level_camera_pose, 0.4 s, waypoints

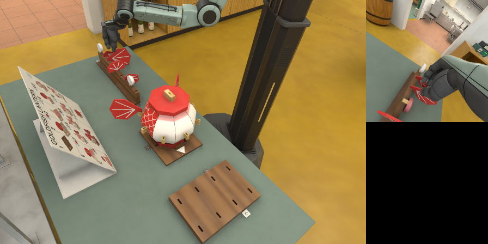R -310 686 1125, -6 100 -4, -60 0 80, 13, tips 19 40 149, 31 72 150, 8 72 149, -13 48 79. Base. Camera 1584, 4 73 68, 100 -6 0
R422672531494600496440500580013t500500500i500500500m500500500r500500500 B500500500

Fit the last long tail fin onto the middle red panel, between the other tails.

R422678531494600496440500580013t500499500
